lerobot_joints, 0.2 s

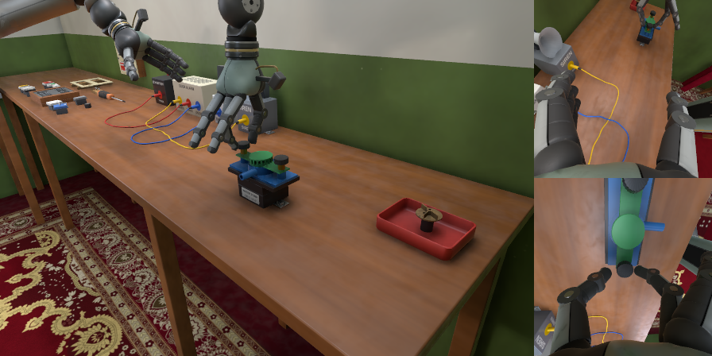R joints 125 7 -129 96 -54 36 -21, 514 -42 105, -8 -2 -100, -95 -30 9, 33, tips 0 -26 145, 23 102 129, 0 24 147, -23 103 129. L joints 20 81 -4 109 -68 37 148, 485 319 190, 24 -77 -59, -93 -37 9, 126, tips 0 76 145, 23 -74 147, 0 -74 147, -23 -74 147. Torso joints 613. Base. Camera 198 -604 335, 49 75 -44, 82 -56 -5
{"right_j1.pos": 125.4, "right_j2.pos": 6.5, "right_j3.pos": -129.5, "right_j4.pos": 96.2, "right_j5.pos": -53.6, "right_j6.pos": 36.0, "right_j7.pos": -20.5, "right_grip.pos": 26, "right_thumb_x.pos": 0.0, "right_thumb_y.pos": -26.3, "right_thumb_z.pos": 144.8, "right_index_x.pos": 23.0, "right_index_y.pos": 102.1, "right_index_z.pos": 129.2, "right_middle_x.pos": 0.0, "right_middle_y.pos": 24.3, "right_middle_z.pos": 146.7, "right_ring_x.pos": -23.0, "right_ring_y.pos": 102.5, "right_ring_z.pos": 129.0, "left_j1.pos": 19.6, "left_j2.pos": 81.3, "left_j3.pos": -4.4, "left_j4.pos": 108.6, "left_j5.pos": -68.5, "left_j6.pos": 36.7, "left_j7.pos": 147.5, "left_grip.pos": 100, "left_thumb_x.pos": 0.0, "left_thumb_y.pos": 75.8, "left_thumb_z.pos": 144.9, "left_index_x.pos": 23.0, "left_index_y.pos": -74.1, "left_index_z.pos": 146.5, "left_middle_x.pos": 0.0, "left_middle_y.pos": -74.1, "left_middle_z.pos": 146.5, "left_ring_x.pos": -23.0, "left_ring_y.pos": -74.1, "left_ring_z.pos": 146.5, "t1.pos": 613.4, "forward.pos": 0.0, "left.pos": 0.0, "turn_left.pos": 0.0}

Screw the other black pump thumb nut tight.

{"right_j1.pos": 126.5, "right_j2.pos": 4.4, "right_j3.pos": -130.3, "right_j4.pos": 96.6, "right_j5.pos": -53.9, "right_j6.pos": 35.6, "right_j7.pos": -44.6, "right_grip.pos": 26, "right_thumb_x.pos": 0.0, "right_thumb_y.pos": -26.2, "right_thumb_z.pos": 144.8, "right_index_x.pos": 23.0, "right_index_y.pos": 101.7, "right_index_z.pos": 129.6, "right_middle_x.pos": 0.0, "right_middle_y.pos": 24.4, "right_middle_z.pos": 146.7, "right_ring_x.pos": -23.0, "right_ring_y.pos": 102.7, "right_ring_z.pos": 128.9, "left_j1.pos": 19.5, "left_j2.pos": 81.3, "left_j3.pos": -4.3, "left_j4.pos": 108.6, "left_j5.pos": -68.5, "left_j6.pos": 36.7, "left_j7.pos": 147.5, "left_grip.pos": 100, "left_thumb_x.pos": 0.0, "left_thumb_y.pos": 75.8, "left_thumb_z.pos": 144.9, "left_index_x.pos": 23.0, "left_index_y.pos": -74.1, "left_index_z.pos": 146.5, "left_middle_x.pos": 0.0, "left_middle_y.pos": -74.1, "left_middle_z.pos": 146.5, "left_ring_x.pos": -23.0, "left_ring_y.pos": -74.1, "left_ring_z.pos": 146.5, "t1.pos": 613.1, "forward.pos": 0.2, "left.pos": 0.1, "turn_left.pos": 0.0}
